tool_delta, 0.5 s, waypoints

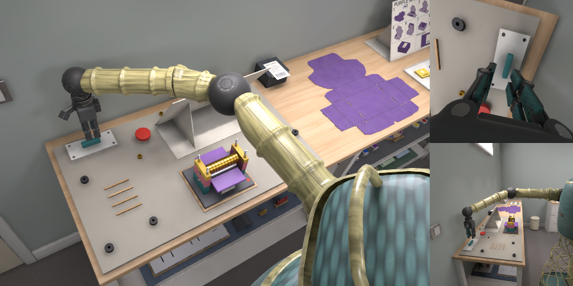R -347 985 814, 1 100 -1, -45 1 89, 32. Base. Camera 1097, 8 78 62, 100 -10 0

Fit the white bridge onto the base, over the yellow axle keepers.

R510513528499500493500
